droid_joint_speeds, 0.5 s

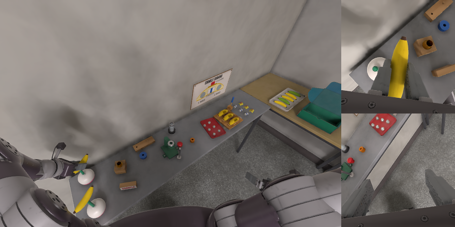R joints 87 25 30 125 92 47 22, 234 -435 215, 73 1 -69, -26 -92 -28, 94. L joints 46 16 49 91 68 34 48, 408 386 203, 48 -24 -84, -43 -90 2, 27. Torso joints 789. Base. Camera 22 -10 888, 71 -9 -70, -12 -99 0

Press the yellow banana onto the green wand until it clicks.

[0.00, -0.06, -0.01, 0.02, -0.04, 0.00, 0.07, 0.00, 0.04, 0.08, -0.07, -0.11, -0.15, 0.06, 0.15, 0.99, -0.016, 0.000, 0.000, 0.000]
